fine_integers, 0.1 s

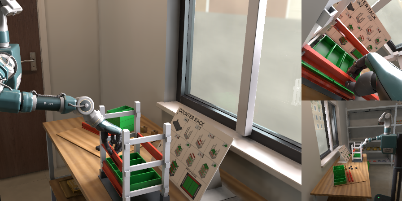R 510 -442 194, 6 -17 -98, 99 17 3, 5, tips 15 36 125, 24 56 126, 7 57 125, -10 43 56, -22 42 51. Base. Camera 394 -1628 776, 21 93 -30, 98 -21 2
50965,-44181,19426,19287,22798,-1367,500,1504,3636,12457,2422,5579,12568,682,5694,12501,-1015,4275,5627,-2167,4167,5123,0,0,0

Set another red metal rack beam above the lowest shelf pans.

50890,-44169,19041,19288,22790,-1369,0,1855,5322,11862,2205,4675,12235,580,4975,12167,-1028,4305,5608,-2126,4166,5128,0,0,1
